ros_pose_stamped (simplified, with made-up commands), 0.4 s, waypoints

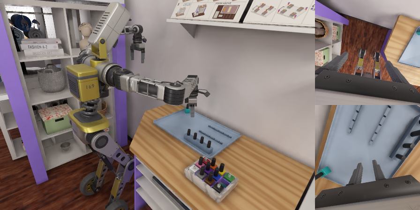R 396 -434 110, 8 -11 -99, -79 -62 1, 30. L 391 101 334, 0 0 -100, 0 -100 0, 110. Base. Camera -452 -981 628, 64 64 -43, 72 -69 5
right_pose: {position: {x: 0.3959, y: -0.4344, z: 0.1104}, orientation: {x: 0.897, y: -0.437, z: 0.058, w: 0.031}}
right_gripper: {position: 0.0298}
left_pose: {position: {x: 0.3907, y: 0.1006, z: 0.3344}, orientation: {x: 1.000, y: 0.000, z: 0.000, w: 0.000}}
left_gripper: {position: 0.1100}
base: {forward: 0.0000, left: 0.0000, turn_left: 0.000}

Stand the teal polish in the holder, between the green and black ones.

right_pose: {position: {x: 0.5048, y: -0.3294, z: 0.1031}, orientation: {x: 0.957, y: -0.274, z: 0.091, w: 0.028}}
left_pose: {position: {x: 0.3907, y: 0.1007, z: 0.3345}, orientation: {x: 1.000, y: 0.000, z: 0.000, w: 0.000}}
base: {forward: -0.0002, left: 0.0000, turn_left: 0.000}
